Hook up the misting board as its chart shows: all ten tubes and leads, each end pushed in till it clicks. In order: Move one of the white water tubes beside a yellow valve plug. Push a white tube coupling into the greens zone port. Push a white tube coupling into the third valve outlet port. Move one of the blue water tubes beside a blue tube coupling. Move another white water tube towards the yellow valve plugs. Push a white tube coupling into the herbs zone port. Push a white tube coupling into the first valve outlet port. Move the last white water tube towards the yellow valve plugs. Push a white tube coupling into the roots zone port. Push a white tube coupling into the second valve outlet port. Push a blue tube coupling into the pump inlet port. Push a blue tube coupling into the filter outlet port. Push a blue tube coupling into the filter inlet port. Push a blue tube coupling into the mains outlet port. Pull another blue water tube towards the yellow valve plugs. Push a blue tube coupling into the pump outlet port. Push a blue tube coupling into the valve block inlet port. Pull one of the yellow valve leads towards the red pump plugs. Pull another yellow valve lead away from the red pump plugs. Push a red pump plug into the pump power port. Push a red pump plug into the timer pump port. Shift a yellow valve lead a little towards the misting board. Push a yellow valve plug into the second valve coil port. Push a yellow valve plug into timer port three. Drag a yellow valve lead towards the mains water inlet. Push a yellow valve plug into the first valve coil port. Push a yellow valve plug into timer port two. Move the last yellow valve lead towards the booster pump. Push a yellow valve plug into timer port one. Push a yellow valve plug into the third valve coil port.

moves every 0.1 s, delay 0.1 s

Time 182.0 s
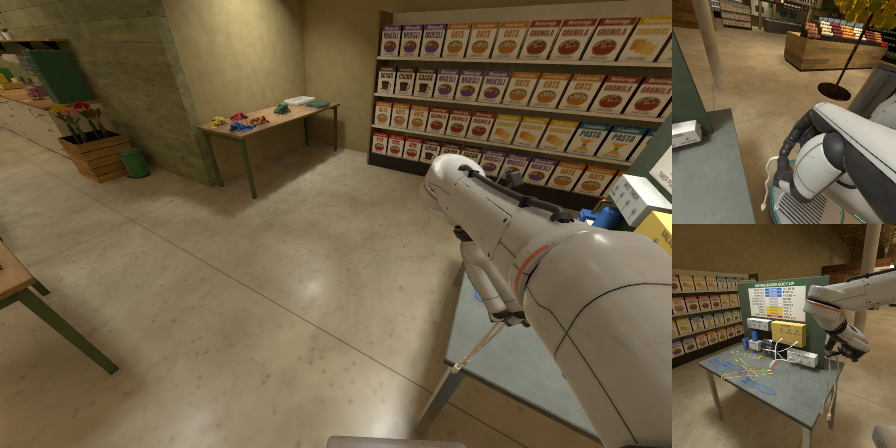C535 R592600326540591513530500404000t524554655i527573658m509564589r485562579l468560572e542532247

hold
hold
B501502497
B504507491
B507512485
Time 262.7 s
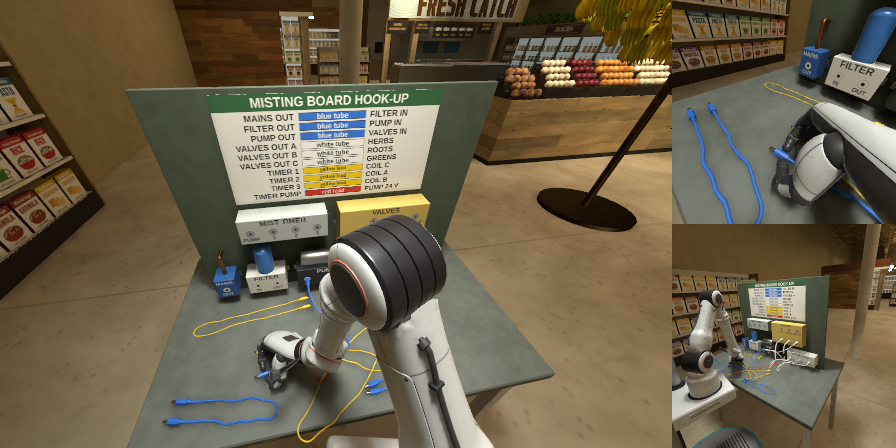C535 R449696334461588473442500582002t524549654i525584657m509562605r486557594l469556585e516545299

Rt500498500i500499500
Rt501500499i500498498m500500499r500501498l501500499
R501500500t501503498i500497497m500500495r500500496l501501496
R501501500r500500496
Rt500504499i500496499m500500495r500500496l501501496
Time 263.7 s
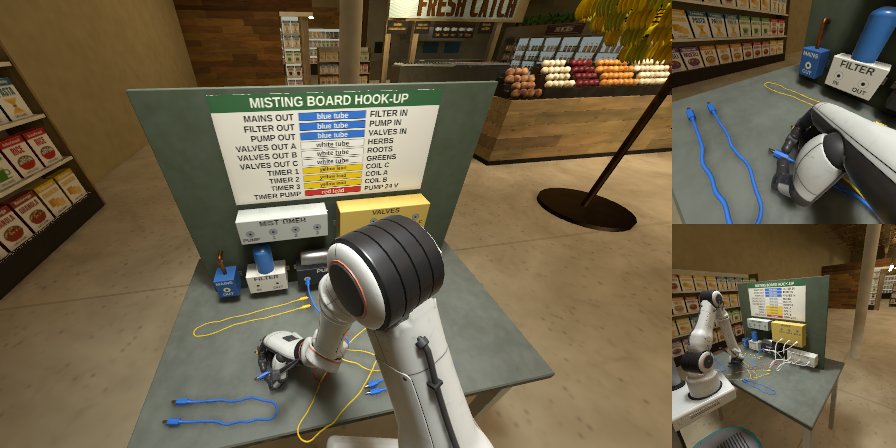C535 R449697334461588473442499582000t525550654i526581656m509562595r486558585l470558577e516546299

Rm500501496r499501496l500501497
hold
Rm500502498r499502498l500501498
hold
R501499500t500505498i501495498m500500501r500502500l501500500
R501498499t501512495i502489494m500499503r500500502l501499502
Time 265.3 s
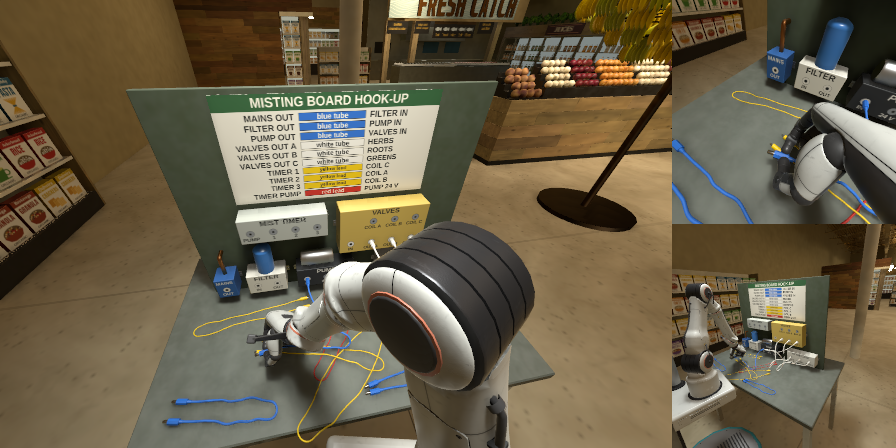C535 R450682344465591477474514595000t523552654i526580656m509564589r486561580l468559573e524537283

R502494509498509495500
R501494509498509496500
R501495512498513495500
R502494519498520492500
R502493524499525490500
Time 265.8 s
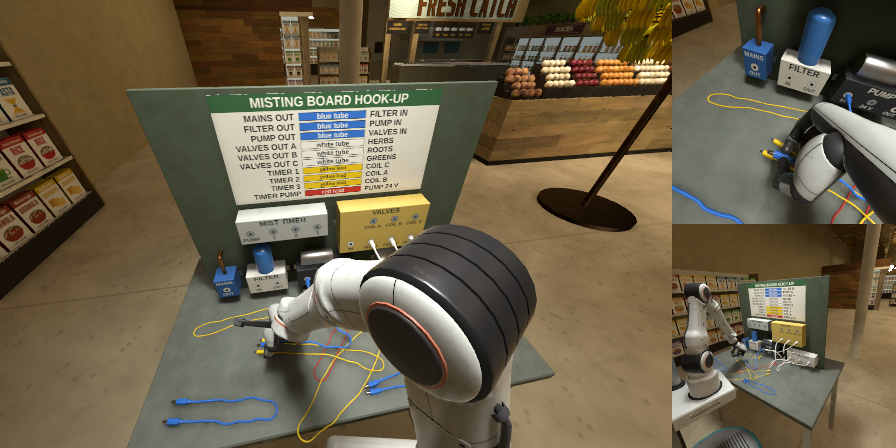C535 R451680350468592479497521598000t523552654i526579656m509564589r486561580l468559573e522537282

R501494523500527490500
R501495522502528490500
R501496522504528491500
R500498522505527492500
R500499521506527492500
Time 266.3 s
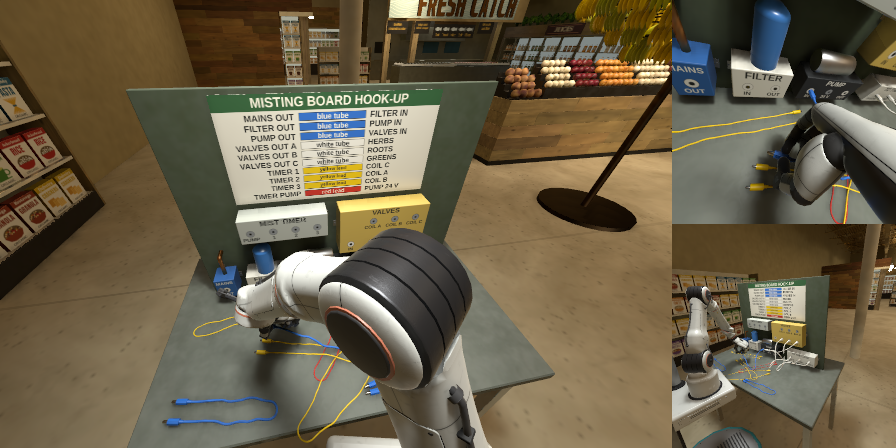C535 R452677363476597495549516586000t523552654i526579656m509564589r486561580l468559573e511542287

R500499521508527493500
R499499521509527494500
R499500521510527495500
R498501521511527496500
R498501520511525497500
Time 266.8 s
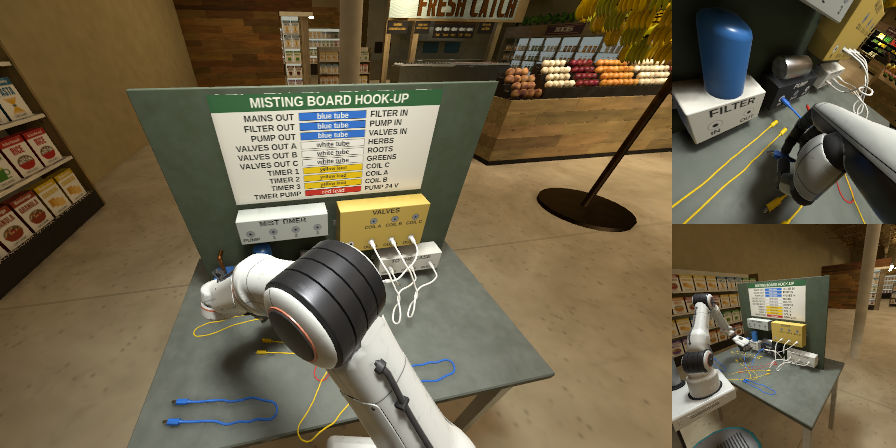C535 R452677376490598519586499551000t523552654i526579656m509564589r486561580l468559573e496554295

R498501519511522498500
R498501518509517499500
R498501517506511500500
R499500513504506501500
hold
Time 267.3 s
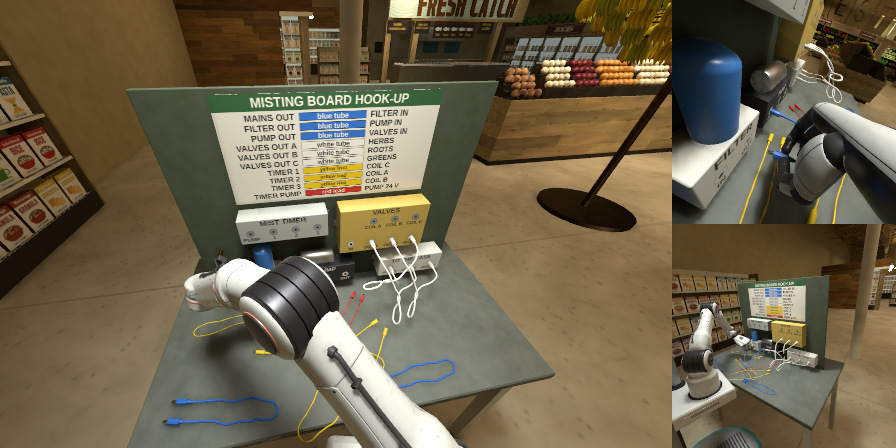C535 R451677387501594534598492520000t523552654i526580656m509564589r486561580l468559573e488565302

R501499501501501500500
hold
hold
R499499509501500500500
R496498517502501500500
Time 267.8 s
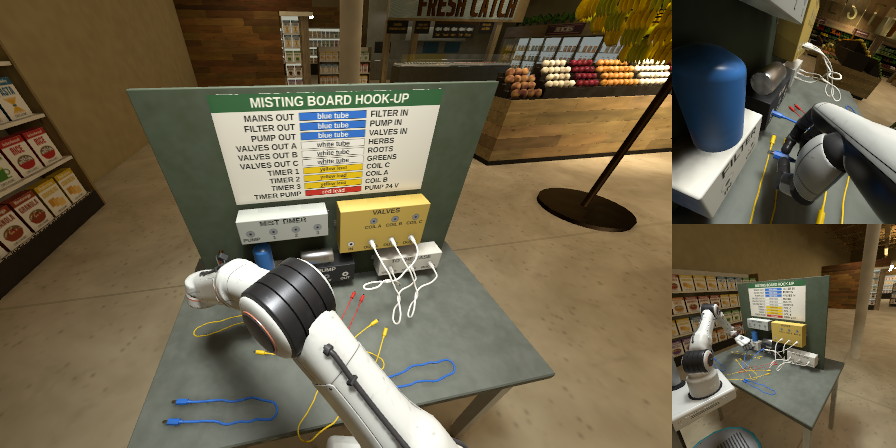C535 R451677388501593536598492518000t523552654i526580656m509564589r486561580l468559573e487567303

R497498517
R498499511
R499499507
R500499505
R500499504
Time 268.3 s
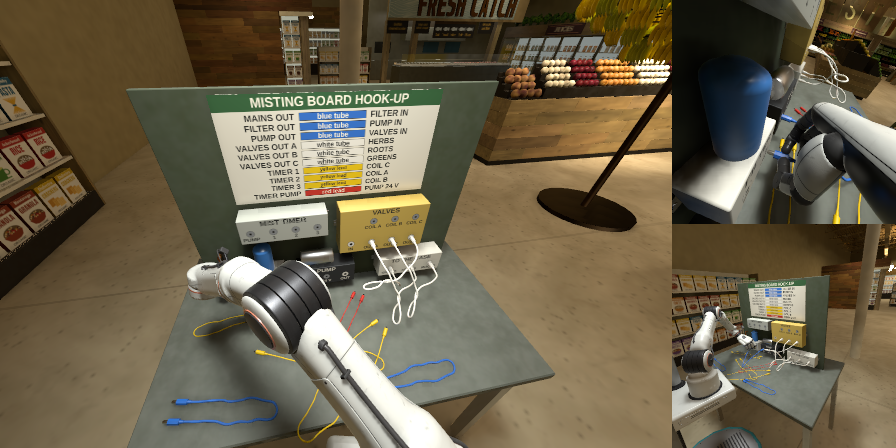C535 R449677396502593537598491517000t523552654i526580656m509564589r486561580l468559573e486571306

R500498503501500501500
R500498503t506522489
hold
hold
R501498498
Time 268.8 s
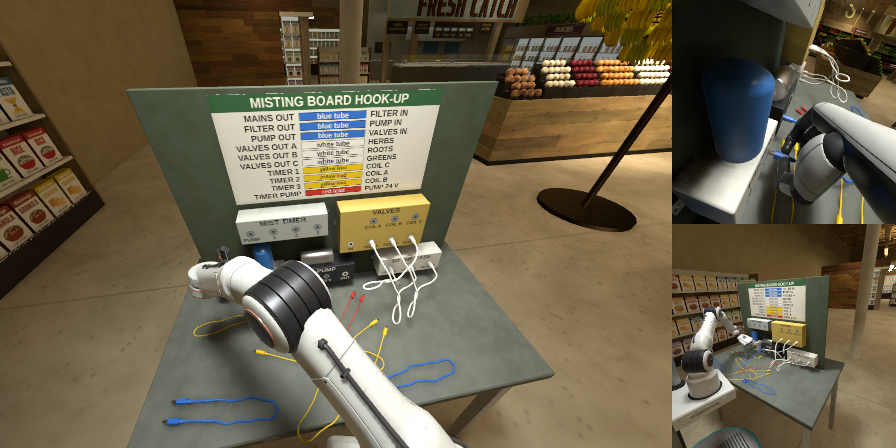C535 R449677397501593537598492517000t523552654i526580656m509564589r486561580l468559573e486571306

R502498495
R502499495
hold
hold
R501499499496500499500
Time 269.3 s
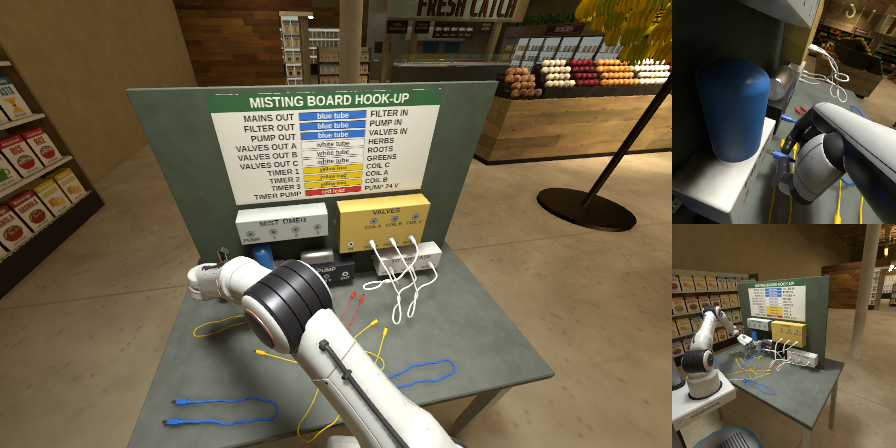C535 R449677395501593538598492517000t524552654i526579656m509564589r486561580l468559573e487570305

R501499500493501499500
R501499502
R501499503
R500499503
R500499504
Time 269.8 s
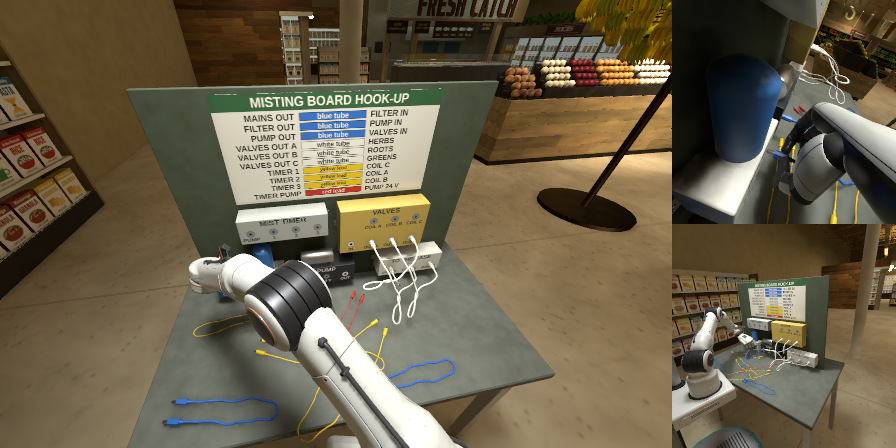C535 R449677396502595532598492517000t524552654i526579656m509564589r486561580l468559573e486572307

R500498503500499500500
hold
hold
hold
R499499504
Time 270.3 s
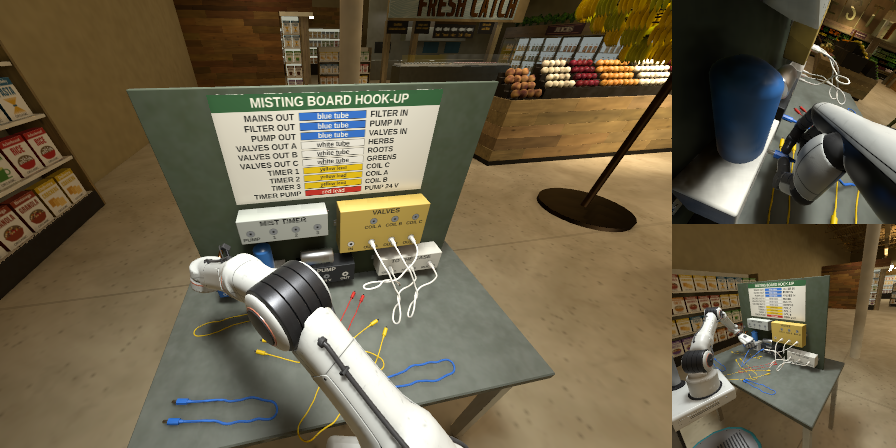C535 R449677396502595531598492517000t524552654i526580656m509564589r486561580l468559573e486572307

R499499505
hold
hold
R501499499
R502499495
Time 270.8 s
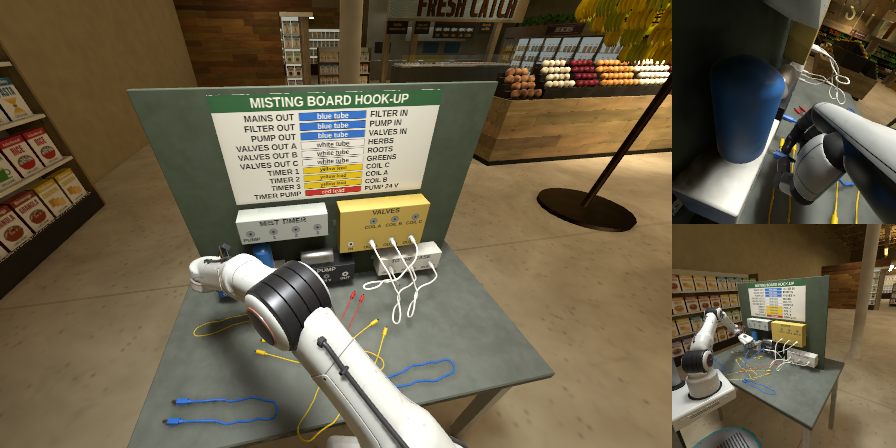C535 R449677396502595532598492517000t523552654i526580656m509564589r486561580l468559573e486572307

R502499494
hold
hold
hold
R500498499504497500500
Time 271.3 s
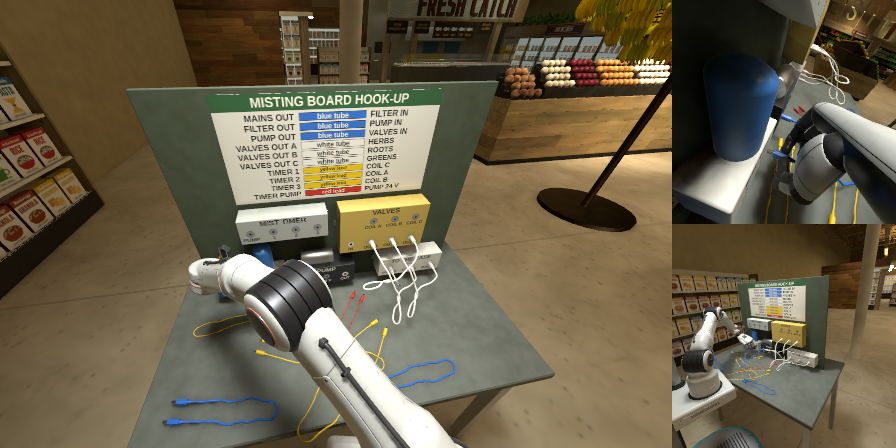C535 R450677395502595532598492518000t524552654i526579656m509564589r486561580l468559573e487571306

R500498499508495501500
R500498500506496501500
R500498502
R500498504
R500499503
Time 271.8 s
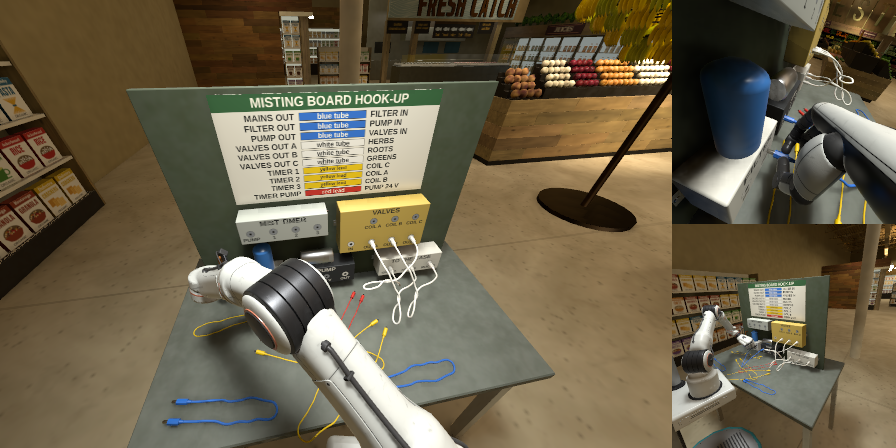C535 R449676396499592539597491522000t524552654i526579656m509564589r486561580l468559573e487569305

R500499502
hold
hold
R499499503500501501500
R498498505499502500500
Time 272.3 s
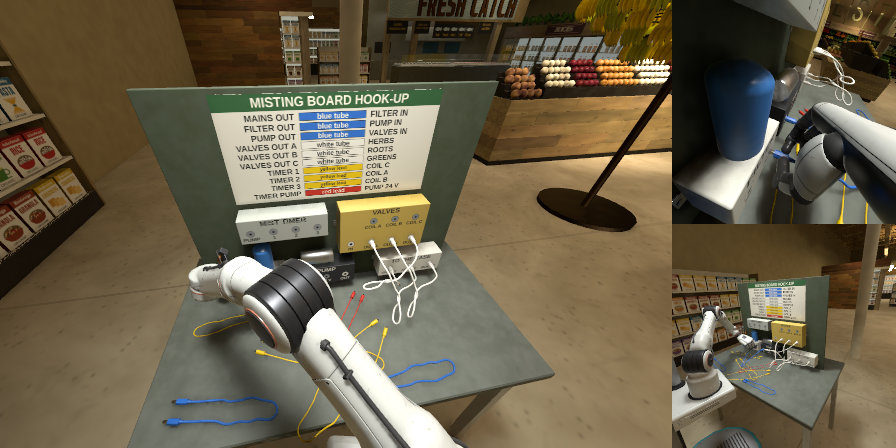C535 R449677397499592538597492521000t524552654i526580656m509564589r486561580l468559573e487569305

R498498507499503500500
R498499509499504500500
R498499509500503500500
R498499509500502500500
R498498510t504521489
